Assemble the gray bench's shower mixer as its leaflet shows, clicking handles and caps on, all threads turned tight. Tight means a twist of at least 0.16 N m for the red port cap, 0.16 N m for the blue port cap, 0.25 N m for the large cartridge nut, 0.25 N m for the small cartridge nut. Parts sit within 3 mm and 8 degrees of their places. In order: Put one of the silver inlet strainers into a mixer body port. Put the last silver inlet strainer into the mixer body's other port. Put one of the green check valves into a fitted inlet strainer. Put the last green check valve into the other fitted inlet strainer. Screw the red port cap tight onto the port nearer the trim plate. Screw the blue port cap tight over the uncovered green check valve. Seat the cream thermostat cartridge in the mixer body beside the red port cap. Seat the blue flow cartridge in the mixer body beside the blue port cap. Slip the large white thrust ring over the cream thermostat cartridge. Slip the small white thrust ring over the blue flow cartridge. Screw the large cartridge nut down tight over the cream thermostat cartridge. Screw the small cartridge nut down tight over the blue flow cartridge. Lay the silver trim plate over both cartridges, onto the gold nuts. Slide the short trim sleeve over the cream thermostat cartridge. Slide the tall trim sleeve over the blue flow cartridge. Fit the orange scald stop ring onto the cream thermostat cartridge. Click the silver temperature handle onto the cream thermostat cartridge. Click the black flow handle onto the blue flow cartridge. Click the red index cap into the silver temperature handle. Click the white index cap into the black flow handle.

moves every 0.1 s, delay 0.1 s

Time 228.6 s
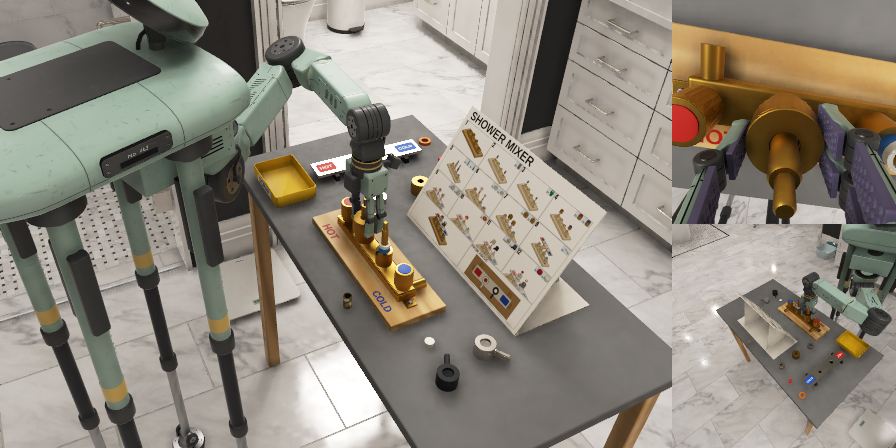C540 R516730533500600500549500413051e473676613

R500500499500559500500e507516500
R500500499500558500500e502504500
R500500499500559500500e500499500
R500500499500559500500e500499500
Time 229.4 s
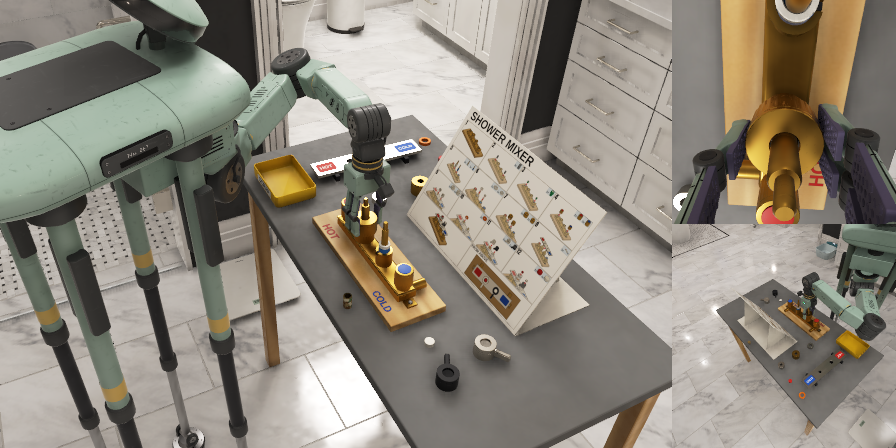C540 R516730533500600500405500469051e476683613

R499500499500560500500
R499500499500560500500e500499500
R499500499500560500500e500501501
R499500499500560499500e499499500
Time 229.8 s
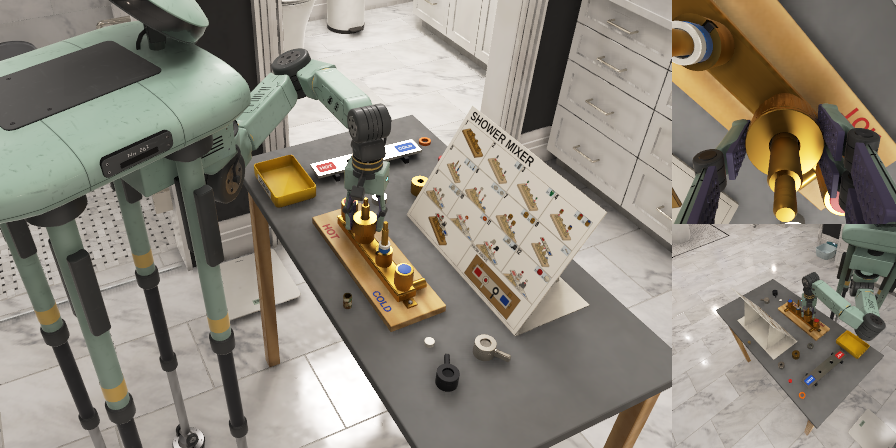C540 R516730533500600500413500550051e476683613

R499500500500558499500e499500500
R499500500500559500500e498498501
R499500500500551500500e496493501
R499500500500537500500
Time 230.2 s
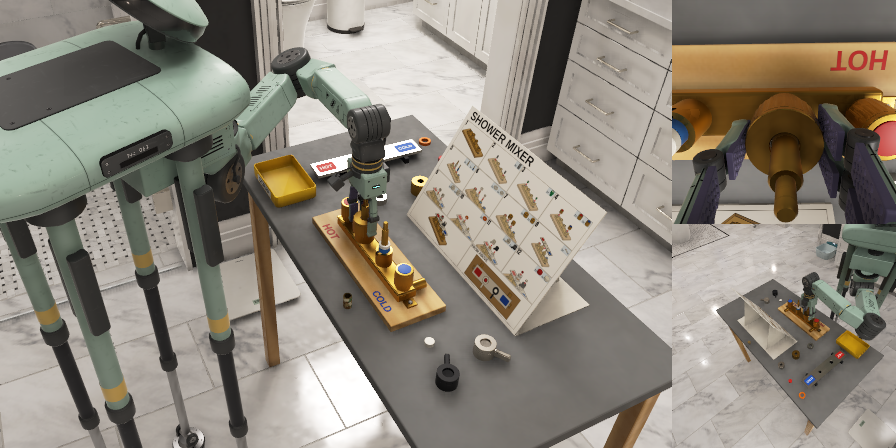C540 R516730533500600500475500597051e476682613

R499500500500526500500
R499500500500522500500
R500500500500521500500
R500500500500521500500e498495500
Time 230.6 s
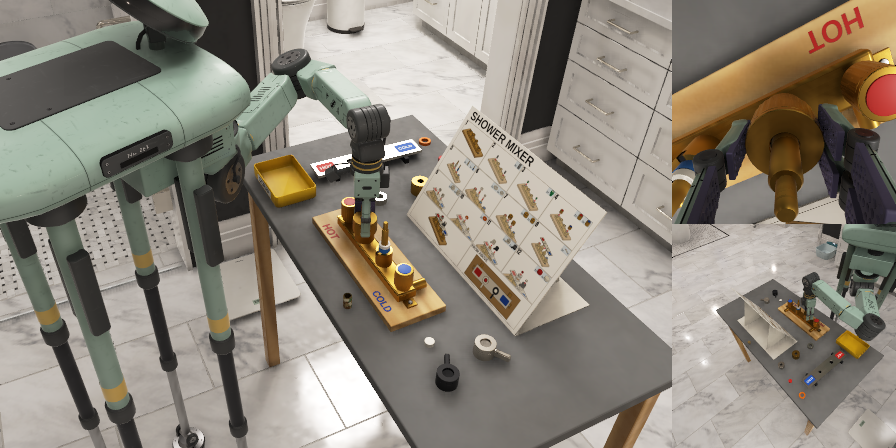C540 R516730533500600500508500600051e477685613

R500500500500520500500e495487500
R500500500500520500500
R500500500500521500500
R500500500500521500500
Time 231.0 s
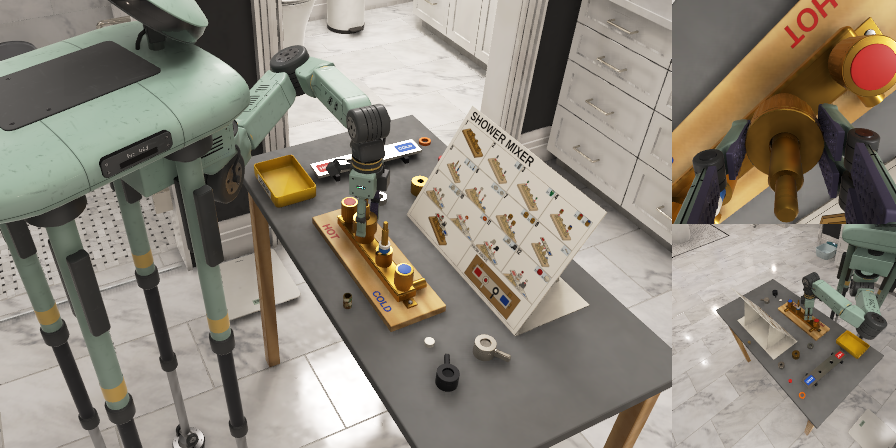C540 R516730533500600500536500593051e476683613

R500500500500521500500
R500500500500521500500
R500500500500519500500
R500500500500499500500
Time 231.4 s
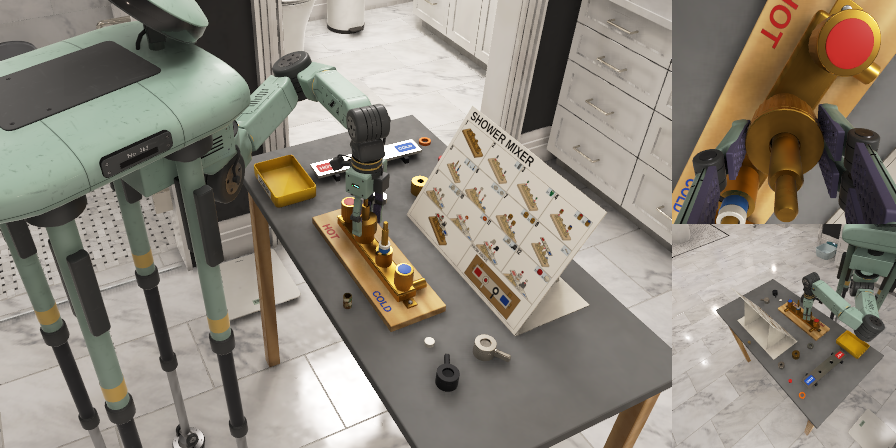C540 R516730533500600500560500580051e477686613

hold
hold
hold
hold
R500500500500504500500
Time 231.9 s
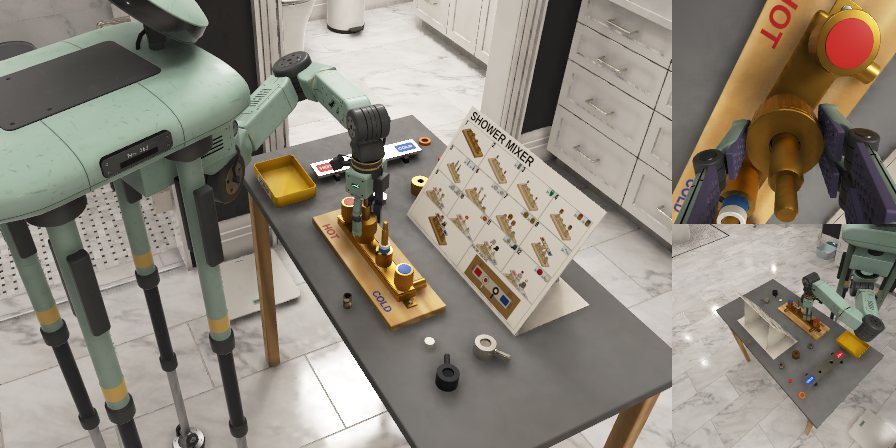C540 R516730533500600500556500583051e477685613

R500500500500508500500
R500500500500508500500
hold
hold
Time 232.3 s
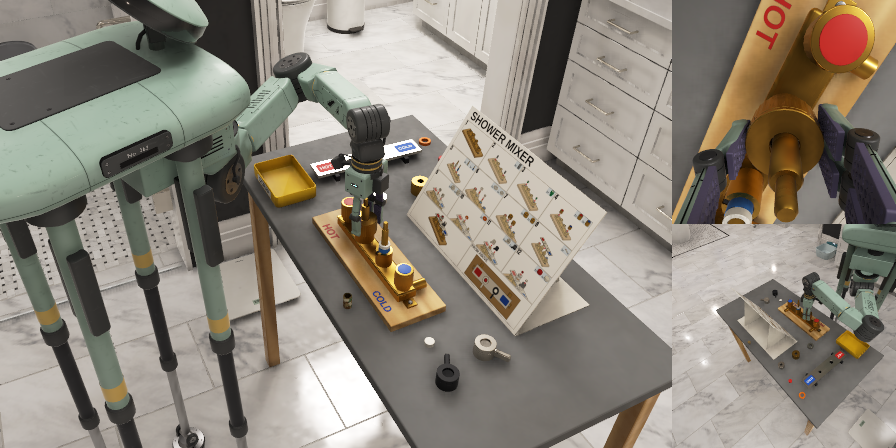C540 R516730533500600500561500580051e477686613

R500500500500502500511
hold
hold
hold
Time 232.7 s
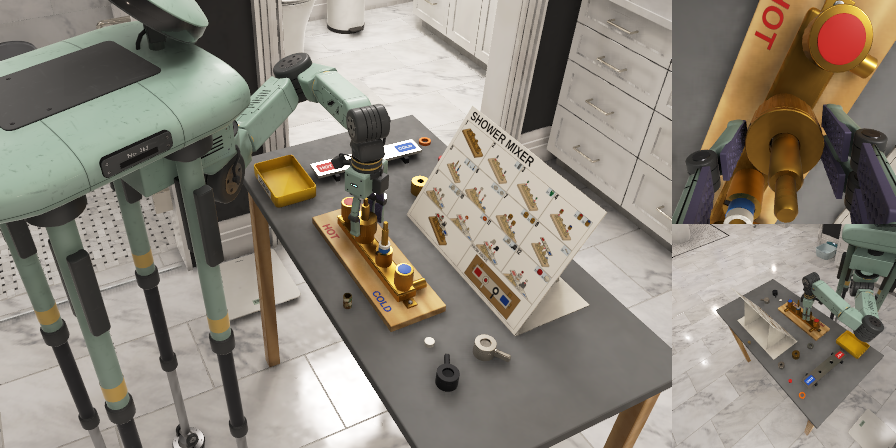C540 R516730533500600500562500579063e477686613

hold
hold
R500491500
R500480500
R500462500e499477496
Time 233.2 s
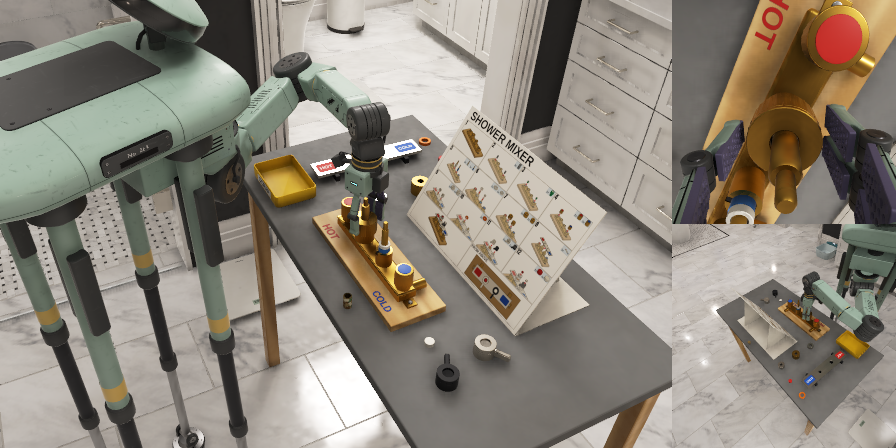C540 R516727533500600500562500578062e477685613

R501450501500499500500e491458494
R503445505500496500500e487454493
R507452511500490500500e487466495
R515469522500481501500e486481500
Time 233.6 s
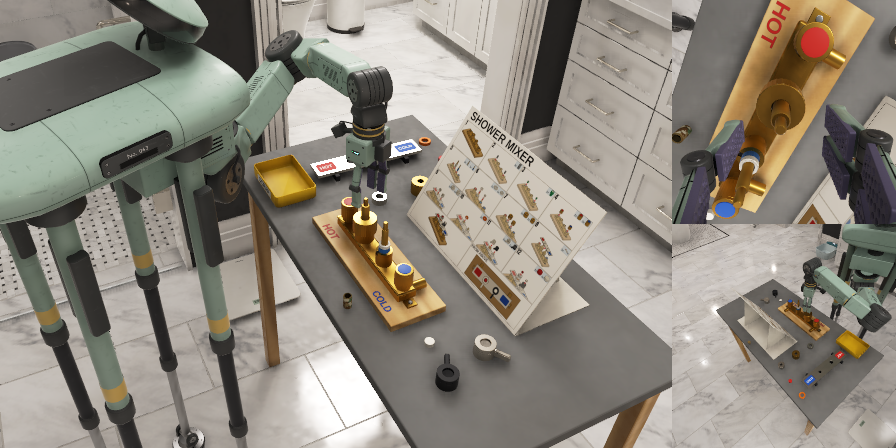C540 R517706535501600500557500582062e473669610

R523485534500471501503e482488504
R530498545500463500503e479493506
R533503550500458500500e480494506
R534505552500456500500e484493503
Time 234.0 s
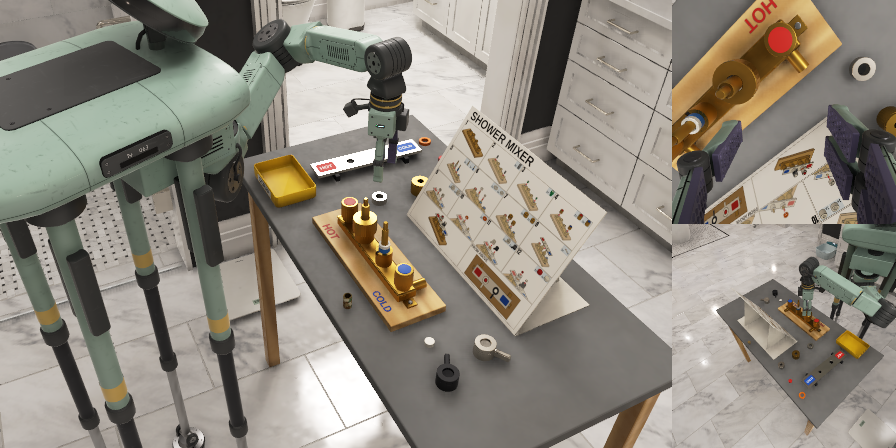C540 R527703549500600500521500598065e468666612

R535505554500455500500
R534506553501456499500
R535508553501455499500
R532516548501459499500
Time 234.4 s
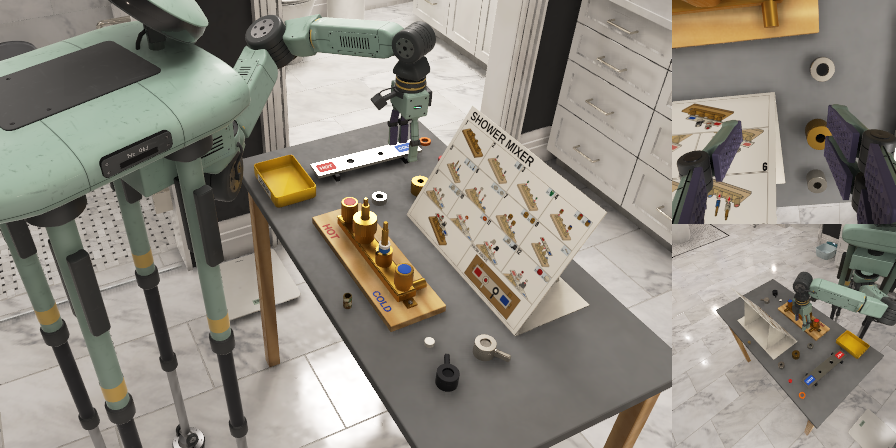C540 R543705573499600499451500587065e464663612

R528526542501465499500
R521537532501474500500
R515544523501481500500
R509547512501489499500
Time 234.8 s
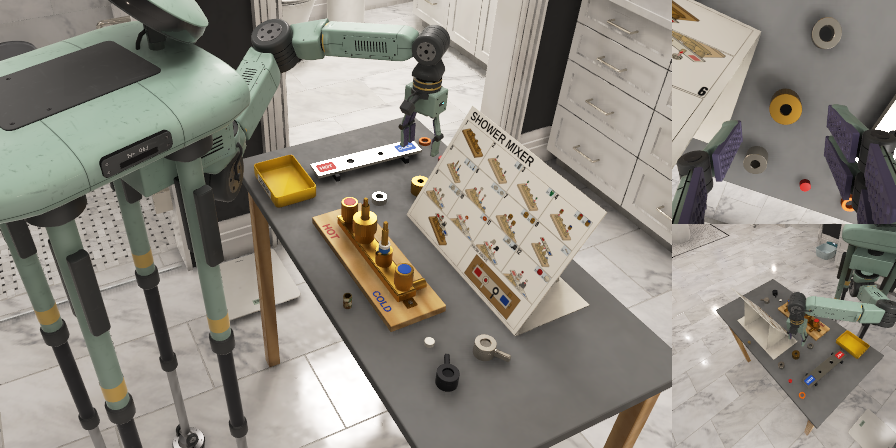C540 R552719587499600499421499562065e466668613

R505546506501494499500
R502538502500497499500
R500527500
R500515500
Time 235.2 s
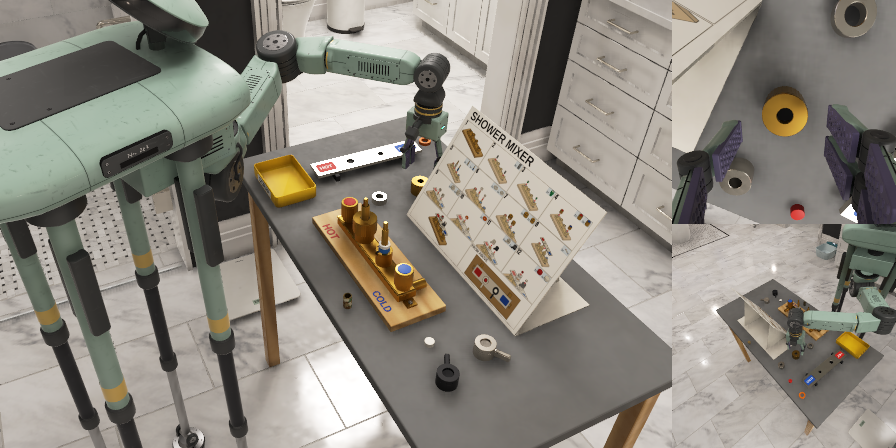C540 R553734588500600500418500557065e467675615

R500505500
hold
hold
R499506500500500500497
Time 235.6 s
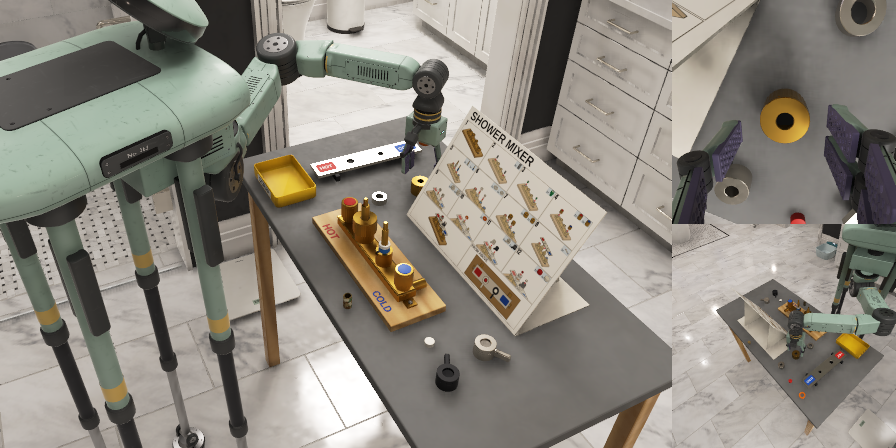C540 R553735588500600500418500557065e467676615

R499512500500500500492
R500519501
R500521501500500500495
R500520500
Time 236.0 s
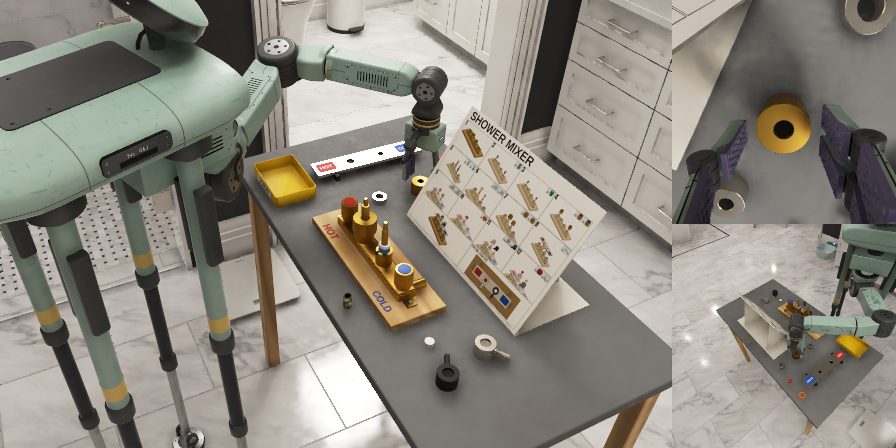C540 R553742589500600500418500557055e467679616

R500515500
R500509500
hold
hold
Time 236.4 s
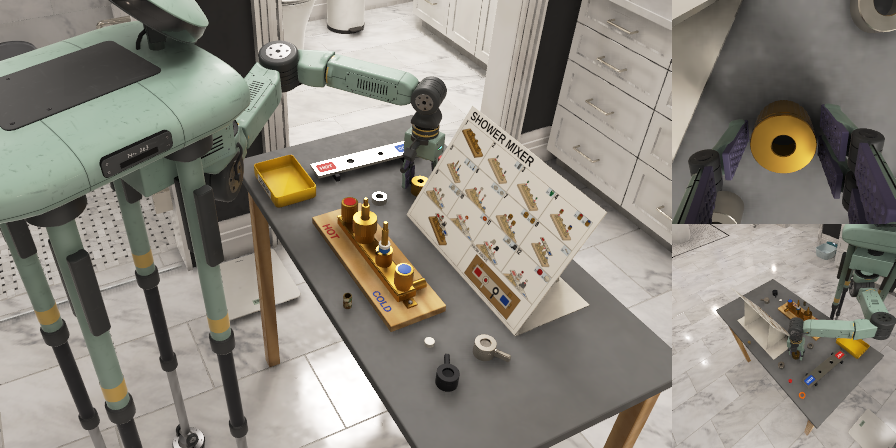C540 R553746589500600500418500557055e467681617

R500499500500500500460
R500499500500500500460
R500500500500500500460
R500500500500500500460
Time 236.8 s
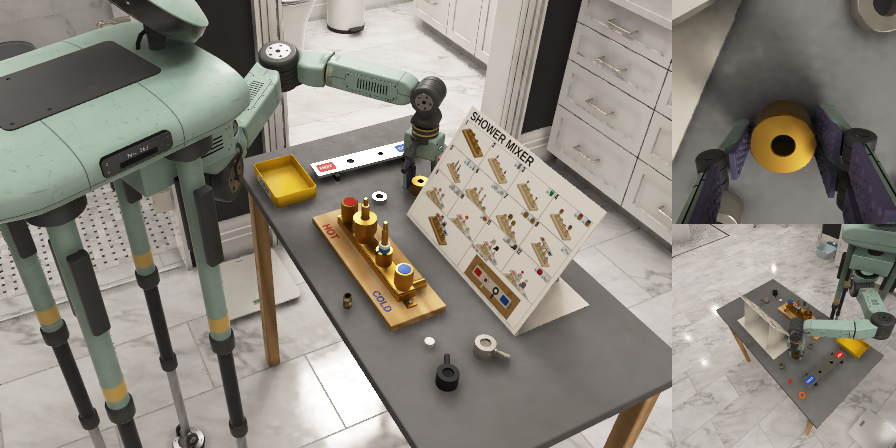C540 R553746589500600500418500557045e467681617

R500500500500500500490
R500500500500500500490
R500500500500500500490
hold
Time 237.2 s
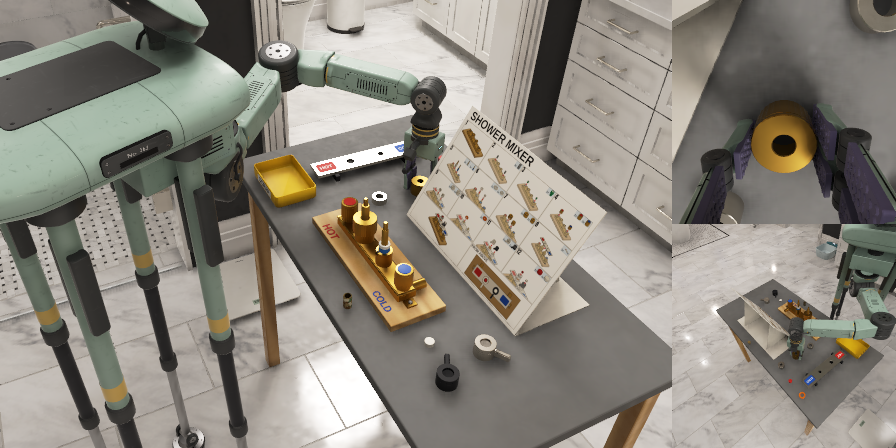C540 R553746589500600500418500557044e467681617

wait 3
R500492500
R498483499500498500500
R493474496500490500500
R486472493500481500500
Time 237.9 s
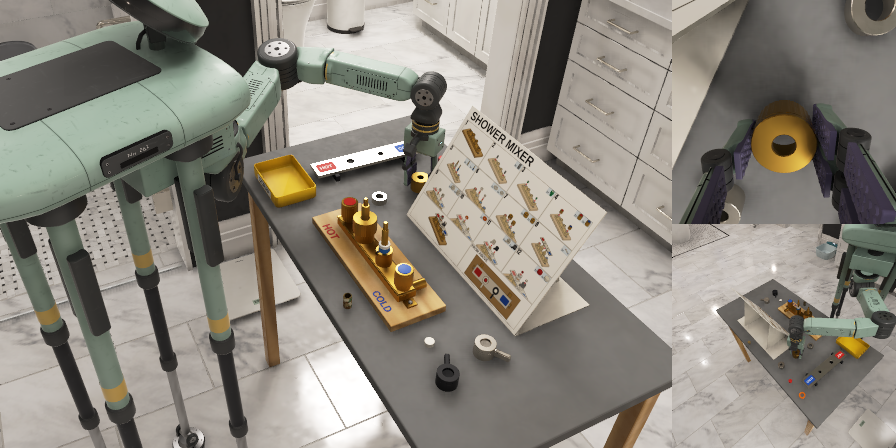C540 R552742588500600500416500555043e467679616

R478475490500471500500e481475499
R473480487500463501500
R472483482500458501500e481486501
R476483479499456500500e485493501
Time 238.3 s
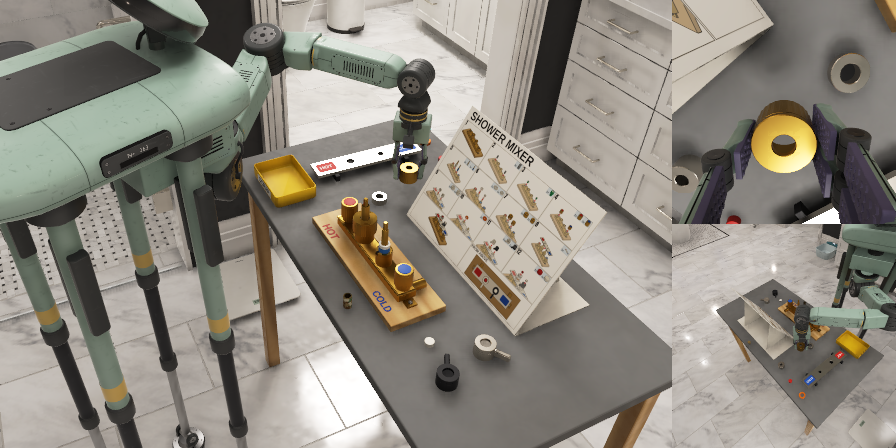C540 R542731583500600501400500507043e458669616

R481483475499456500500e492500502
R485483472500456501500e499496499
R490483468500457501500e508499498
R493483466500456501500e511492494
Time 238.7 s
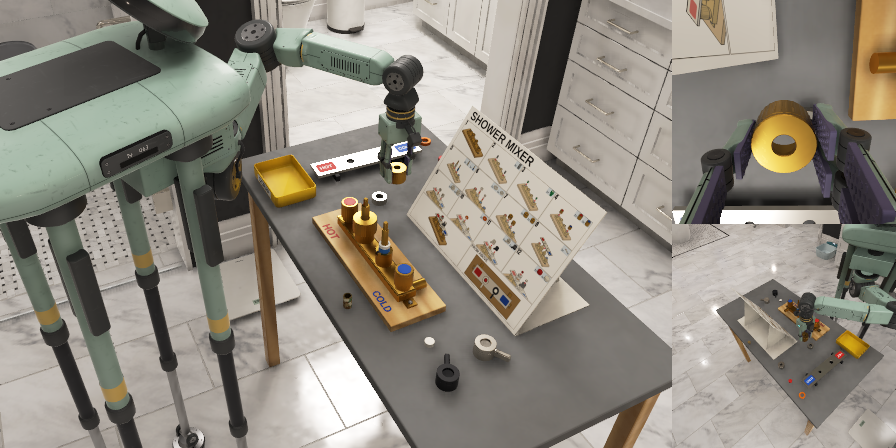C540 R535724572500600501415500448043e457667616

R495483465499457500500e513495495
R494483465499456500500e513494494
R494483465499456500500e516498494
R494483466500456501500e516492491
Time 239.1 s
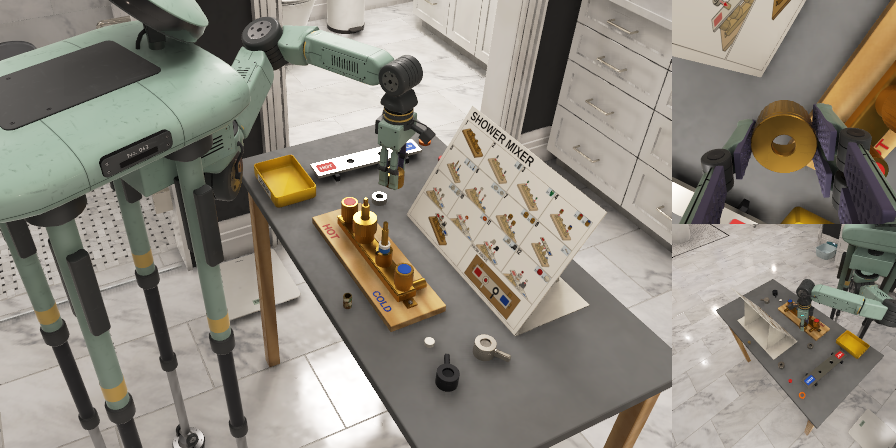C540 R533717557500600500461500408043e462665613

R495483466500457501500e517491490
R495483464500456500500e519493490
R495483464499456500500e521497490
R494483465499457500500e521495488
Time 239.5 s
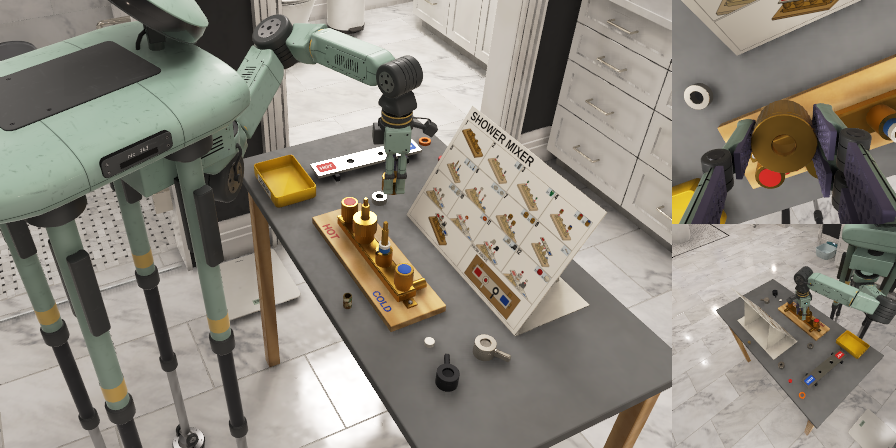C540 R531711545500600500513500401043e468663610

R494483466500457500500e521495487
R494483465500456500500e520490484
R495483465500456500500e521491483
R495483466499456500500e523494482
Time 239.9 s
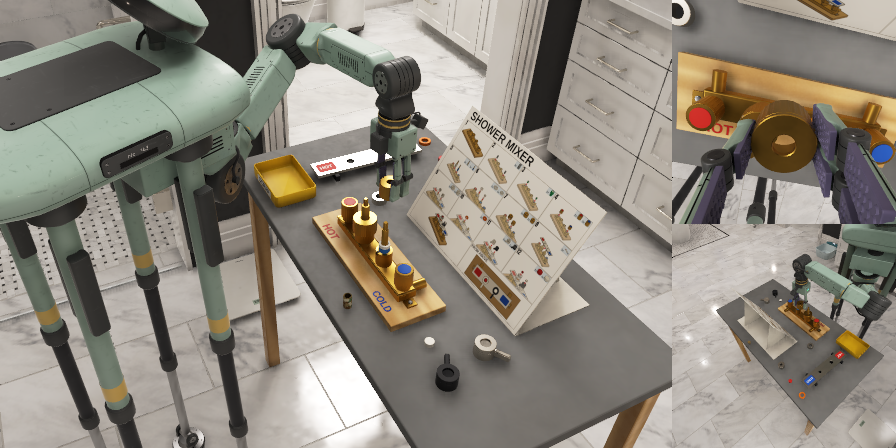C540 R528704529500600500573500432044e478659603

R494484466499457500500e525499482
R495489468499460501500e518492482
R495501474500467501500e511490485
R497515481500476500500e510499491
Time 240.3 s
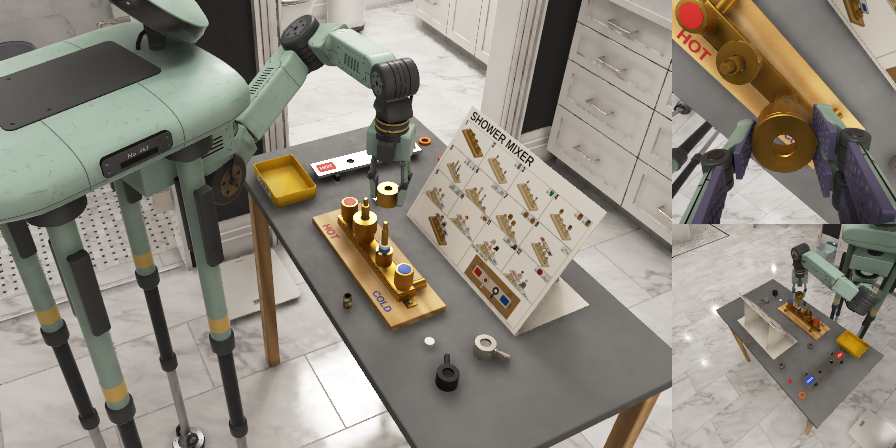C540 R526700516500600500598500480044e486655595

R498525490500486500500e513515500
R500528496499493500500e511519504
R500527499e506515504
R499525499e503512504
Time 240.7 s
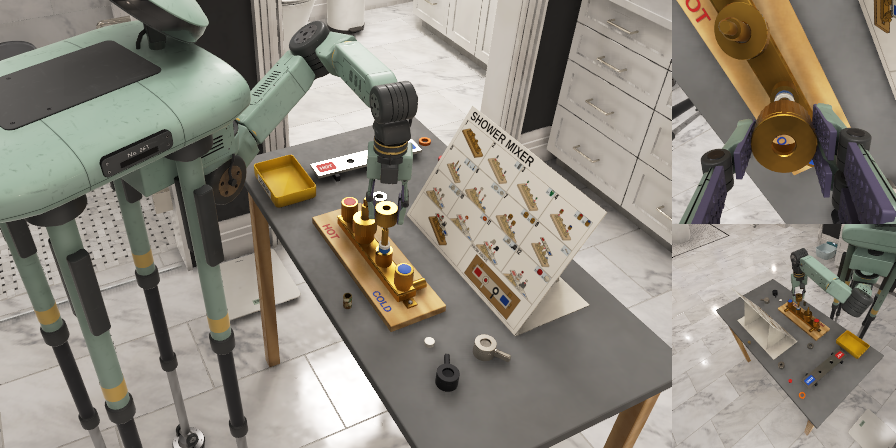C540 R526709514500600500600500493043e490660595

R500522500
R500518500
R500511501
hold
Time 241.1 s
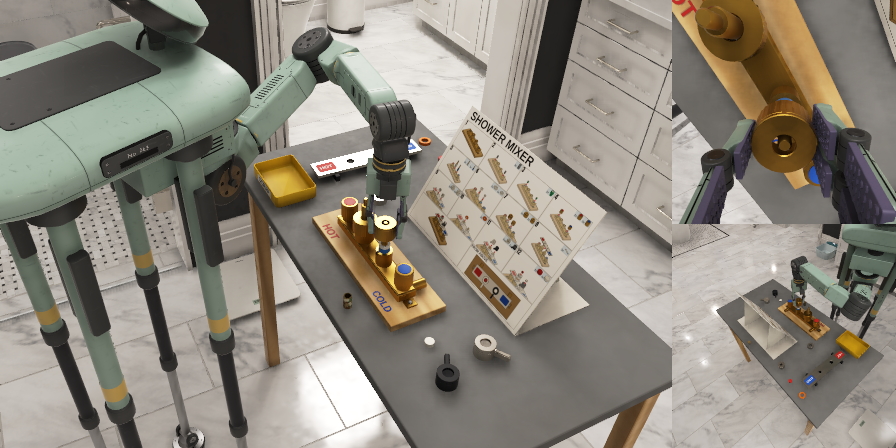C540 R526718513500600500600500493043e491664597

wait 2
R500501500
R500503500
R500505500
R501506500
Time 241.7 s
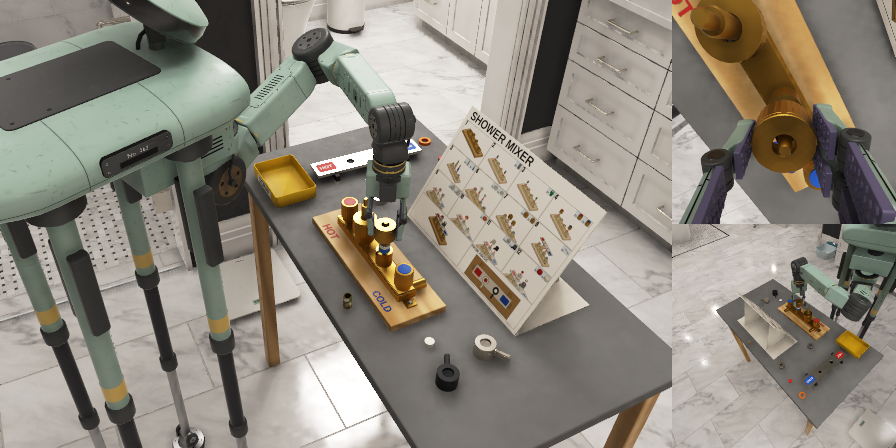C540 R526719514500600500600500493044e491665597

R500506500
R500505499
R500505500
R500506500
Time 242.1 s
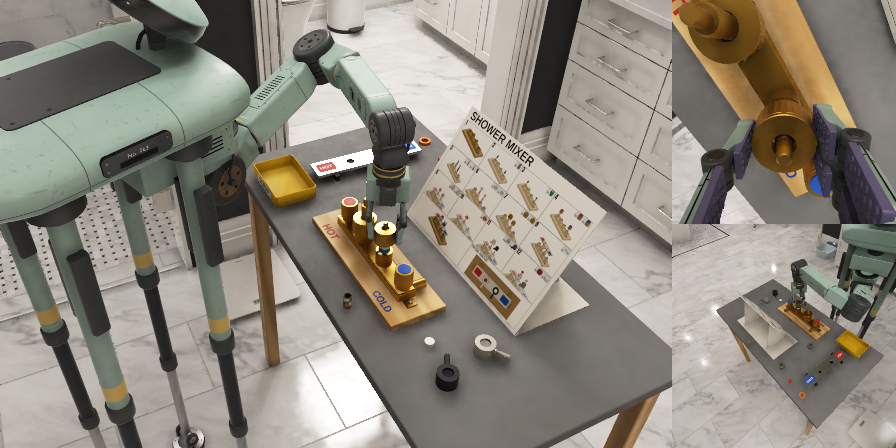C540 R526721514500600500600500493044e491665597

R500506500
R500506500
R500506500
R500506500
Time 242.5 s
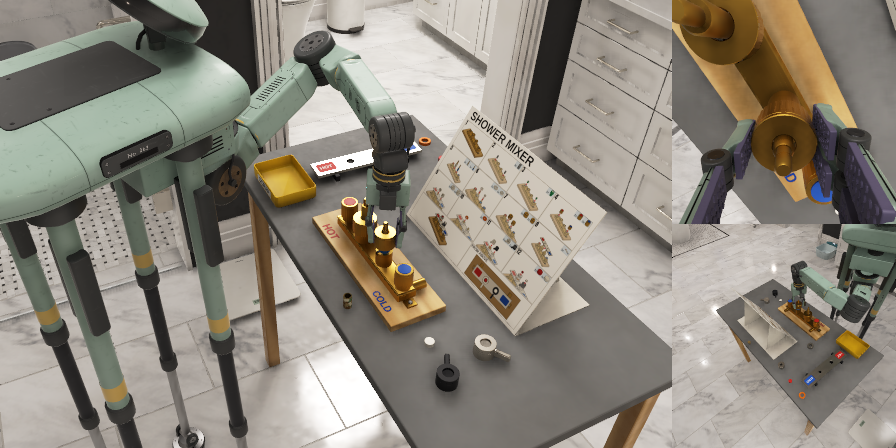C540 R526724513500600500600500493044e491667597

R500506500
R500505500
R500505500
R500506500
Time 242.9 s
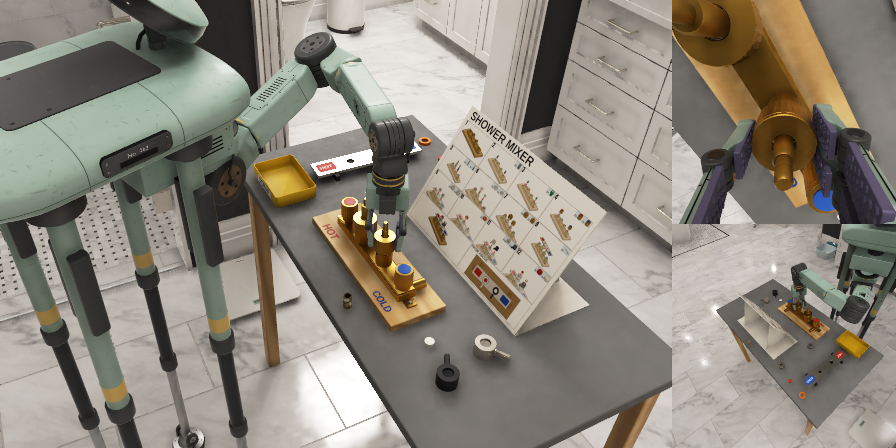C540 R526726514500600500600500493044e492667597

R500506500
R500505500
R500503500
hold
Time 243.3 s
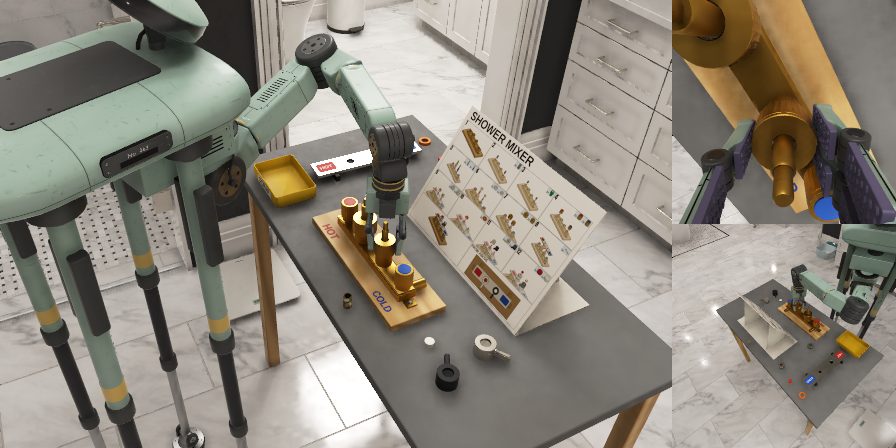C540 R526729513500600500600500493044e492668598

R500501500
hold
R500501500500502500500
R500501500500518500500e504510501
R500501500500540500500
R500501500500554500500
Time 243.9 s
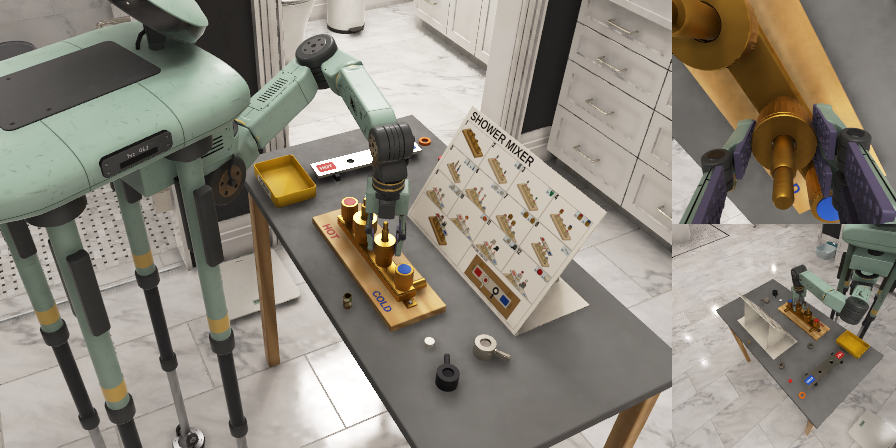C540 R526729513500600500597500478043e493671598

R500501500500558500500e509525501
R500501500500558499500
R500501500500558499500
R500501500500558500500
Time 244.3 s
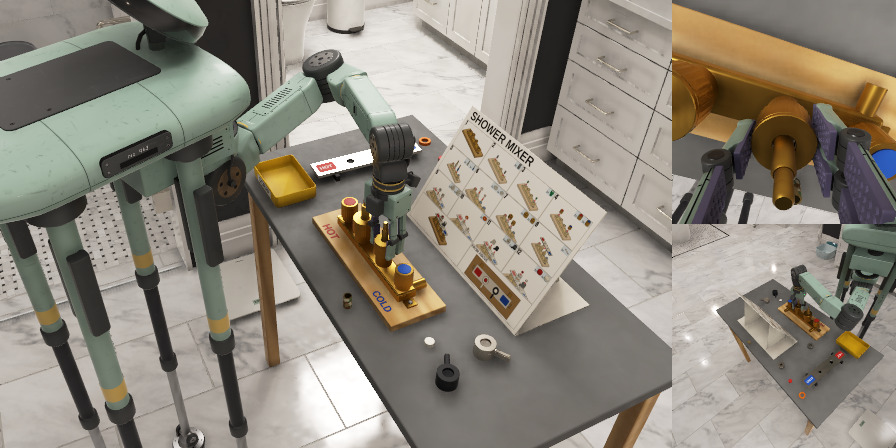C540 R526729513500600500552500414043e496680598

R500501500500557500500e502506500
R500501500500559500500
R500501500500558500500e500500500
R500501500500557500500e498497502
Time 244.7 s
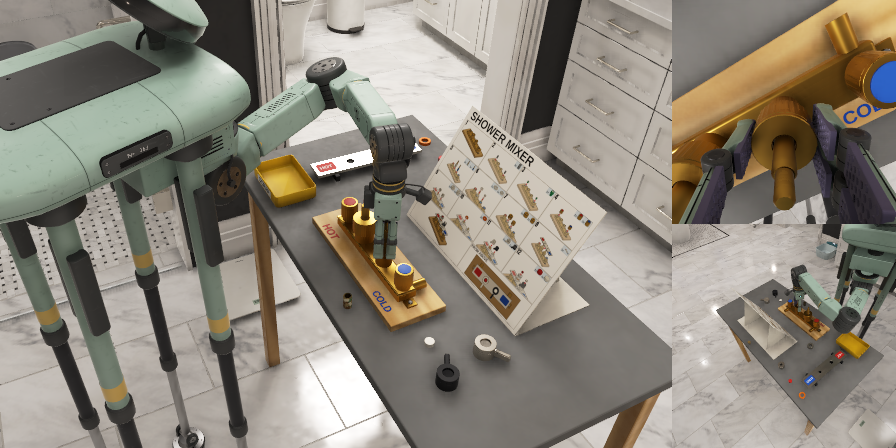C540 R526729513500600500483500401043e497682598

R500501500500557500500
R500501500500558500500e498497502
R500501500500558500500
R500501500500557500500e500502501
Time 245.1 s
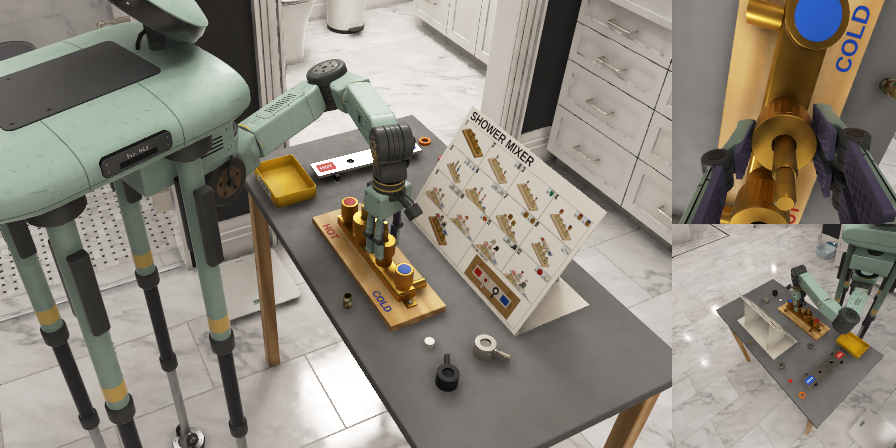C540 R526729513500600500417500445043e497682598

R500501500500558500500e499499501
R500501500500558500500
R500501500500558500500e499499501
R500501500500557500500e499499501
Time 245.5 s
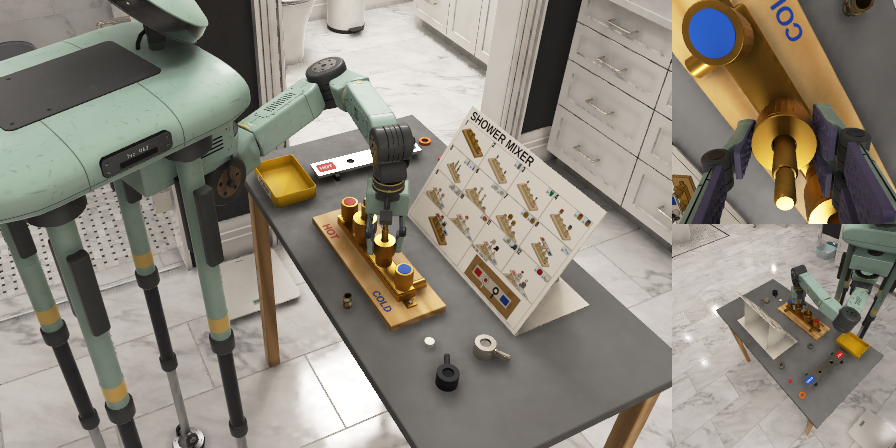C540 R526729513500600500402500521043e497682598

R500501500500557500500
R500501500500558500500e499499501
R500501500500558500500
R500501500500558500500e499500502
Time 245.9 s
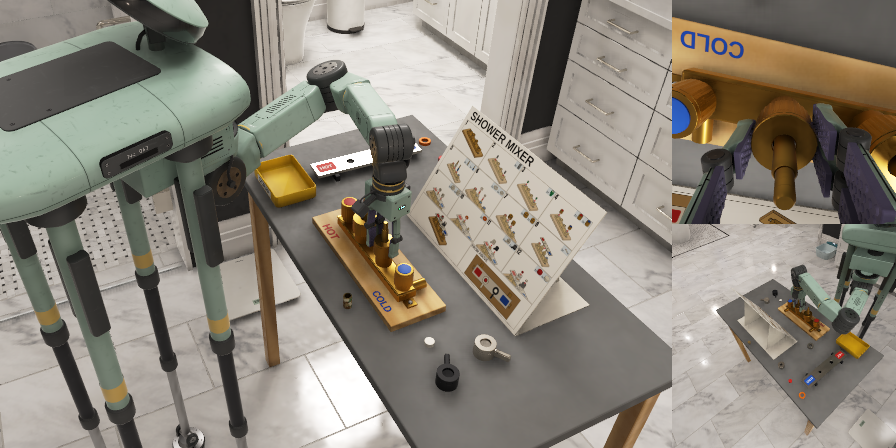C540 R526729513500600500457500590043e497682598

R500501500500557500500e499499501
R500501500500557500500
R500501500500558500500e499499501
R500501500500557500500e499498501
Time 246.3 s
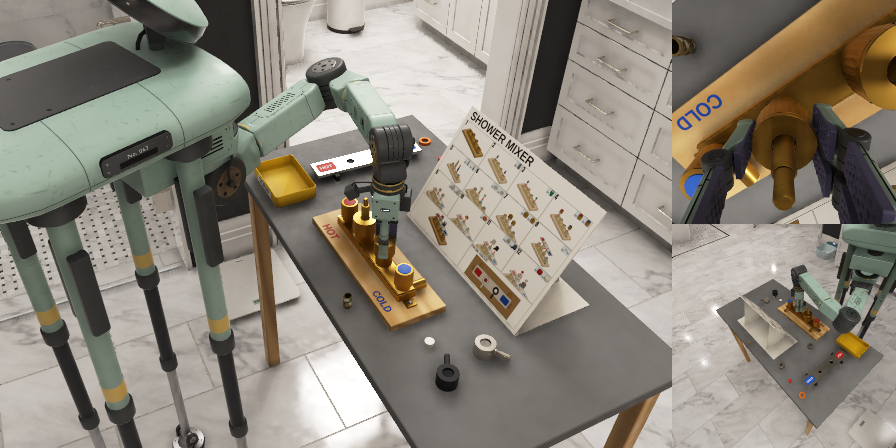C540 R526729513500600500526500597043e497683598

R500501500500555500500
R500501500500540500500
R500501500500519500500
hold
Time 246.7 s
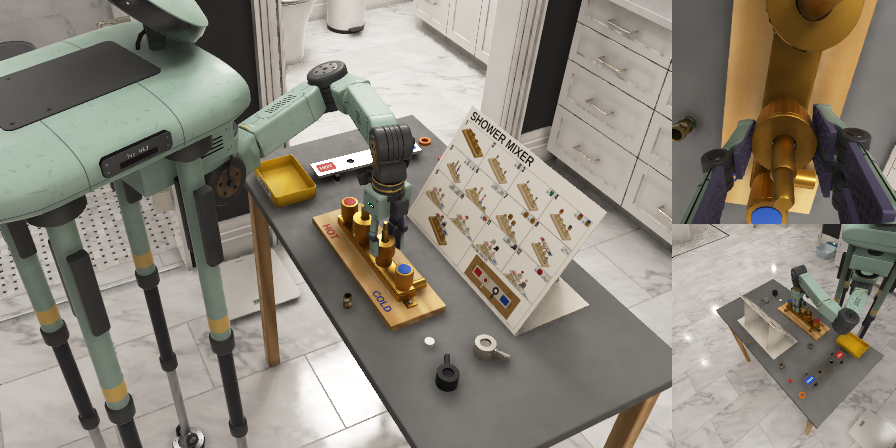C540 R526729513500600500584500554043e498684598

hold
R500502500500500500510
hold
hold
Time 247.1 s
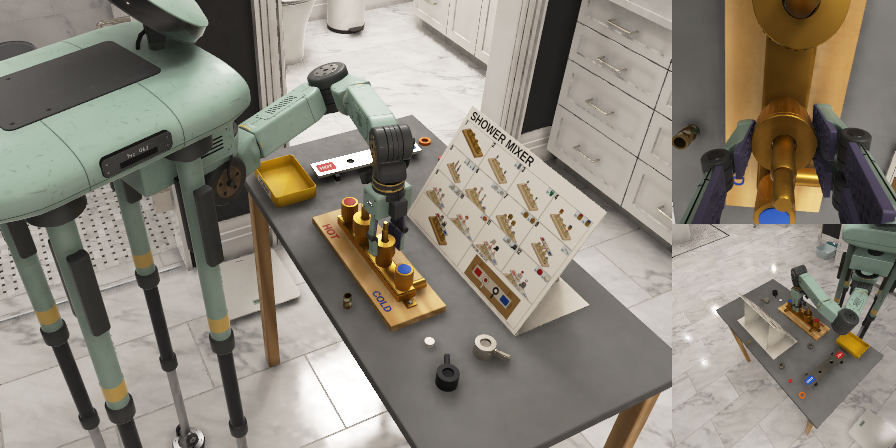C540 R526730513500600500585500552048e498685598

R500499500
R500499500500498500500
R500500500500482500500
R500500500500461500500
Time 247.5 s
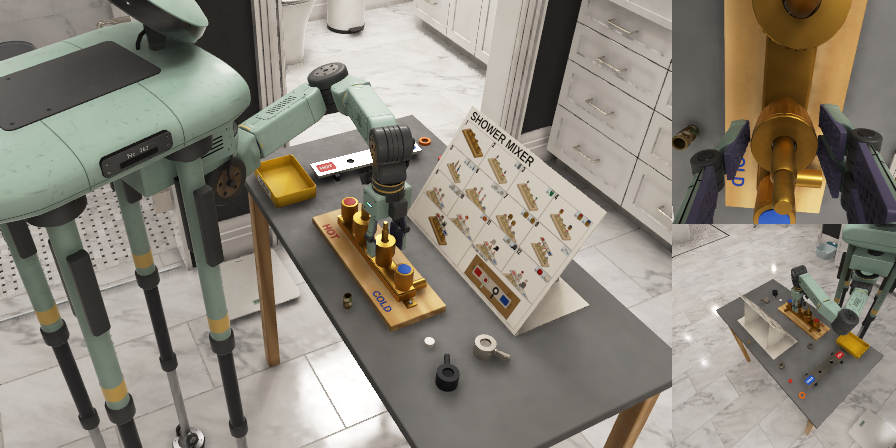C540 R526729513500600500585500553054e498685598

R500500500500448500500
R500500500500446500500
R500500500500445500500
R500499500500444500500
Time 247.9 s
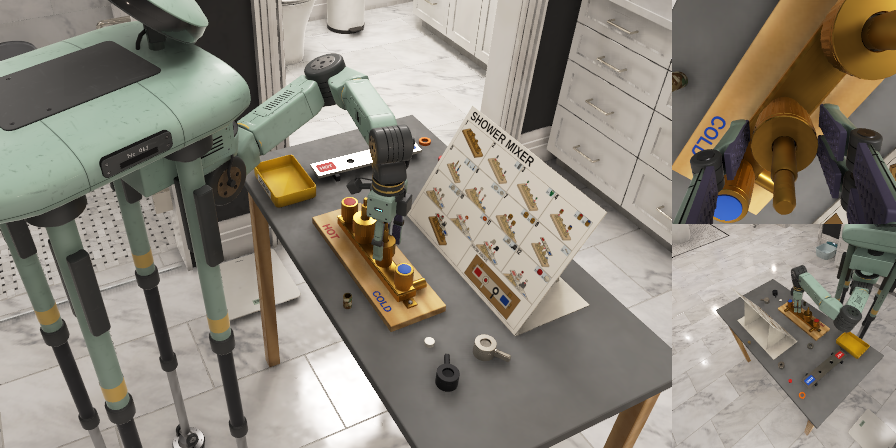C540 R526730513500600500537500593054e496679598

R500499500499444500500
R500500500499445500500e490477499
R500500500500446500500e496489499
R500500501500445500500e498495499
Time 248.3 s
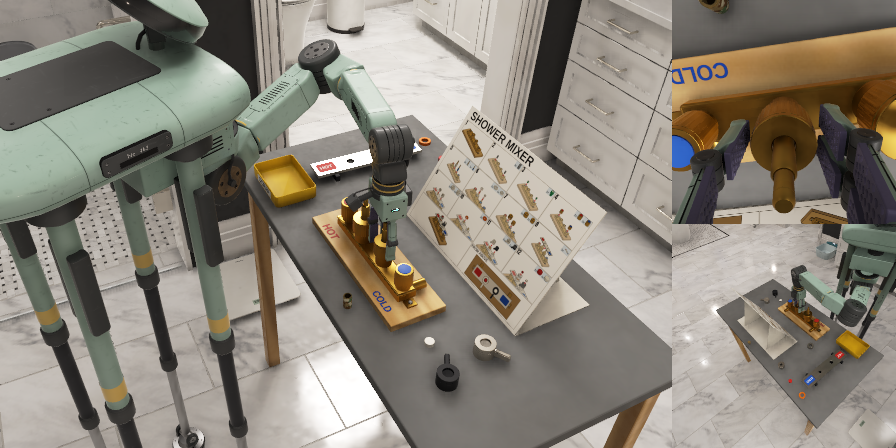C540 R526729513500600500461500592054e493670598

R500500500500445500500e499499501
R500500500500444500500e500500500
R500500500500444500500
R500500500500445500500e500502501
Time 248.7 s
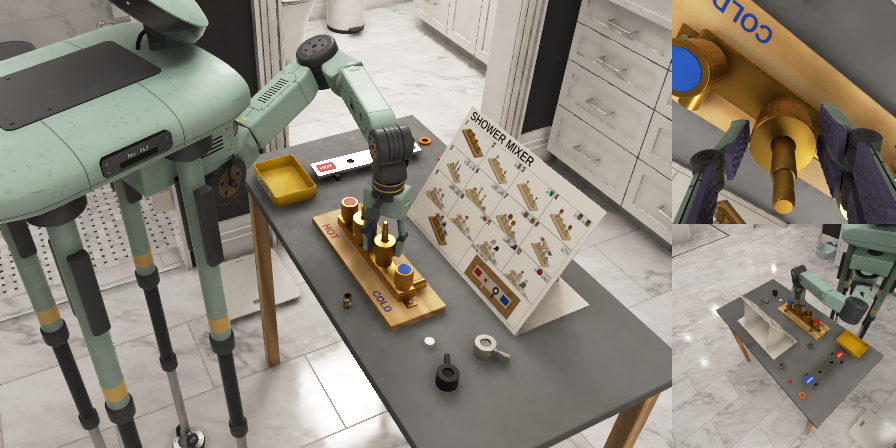C540 R526729513500600500404500528054e492668597

R500500501500445500500e500501501
R500500500500445500500e503507501
R500500500500445500500
R500500499500446500500e501502500
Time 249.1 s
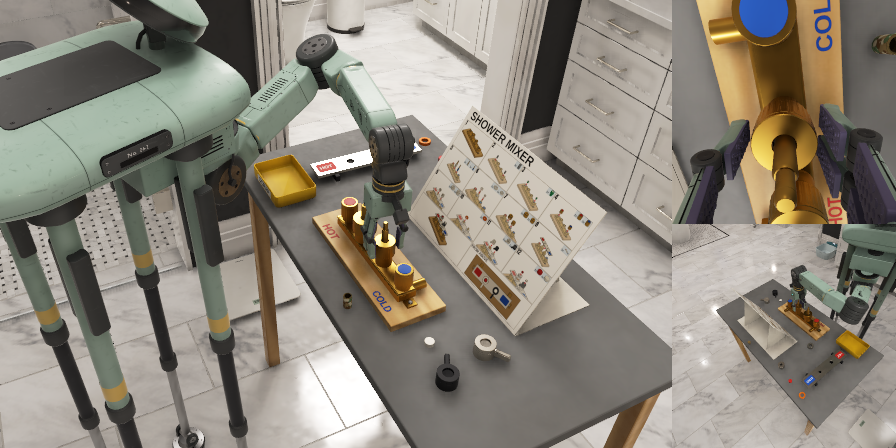C540 R526729514500600500412500453054e492669597

R500500500500444500500e499500501
R500500500500444500500e500501500
R500500501500444500500e499499500
R500500500500445500500e500501501
